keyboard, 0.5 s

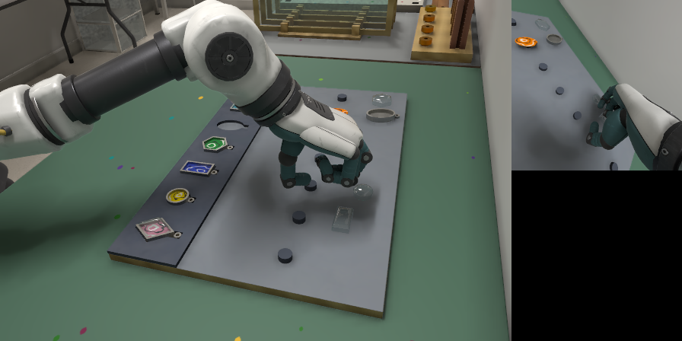R 58 343 433, -1 100 0, 100 1 10, 17, tips 17 24 106, 17 69 107, 7 43 74, -9 41 66, -21 39 60. Base. Camera 380, -5 59 81, 100 8 0

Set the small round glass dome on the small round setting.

> d41 f9 w6 e7
